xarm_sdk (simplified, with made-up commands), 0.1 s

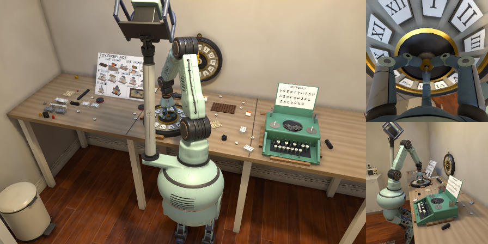R 287 254 820, 1 0 -100, -81 -58 -1, 22, tips 0 -20 132, 16 8 132, -17 8 132. Base. Camera -1063 -245 1858, 77 23 -60, 27 -96 -2
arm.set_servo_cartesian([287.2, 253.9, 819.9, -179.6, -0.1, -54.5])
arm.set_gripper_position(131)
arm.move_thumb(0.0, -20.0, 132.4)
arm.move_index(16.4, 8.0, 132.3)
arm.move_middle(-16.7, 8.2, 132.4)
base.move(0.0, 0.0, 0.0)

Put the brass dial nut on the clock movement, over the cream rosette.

arm.set_servo_cartesian([287.3, 254.0, 820.0, -179.6, -0.1, -57.2])
arm.set_gripper_position(44)
arm.move_thumb(0.0, -16.2, 130.3)
arm.move_index(11.8, 4.7, 129.3)
arm.move_middle(-12.0, 5.6, 129.4)
